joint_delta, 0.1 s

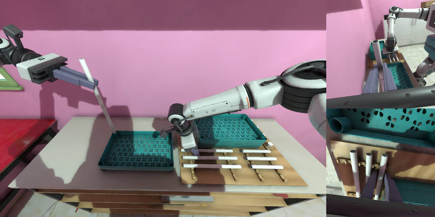R joints 101 13 -123 95 -86 84 -12, 432 -158 27, -1 -42 -91, 100 -2 0, 24. L joints 90 58 -73 64 147 -93 105, 517 256 336, -1 -91 -42, -100 1 0, 13. Torso joints 299. Base. Head 0 40. Camera 154 -1 519, 77 0 -64, 0 -100 0

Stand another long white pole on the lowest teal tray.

R500500501498501500498480 L492495495493493498496487 B500500500
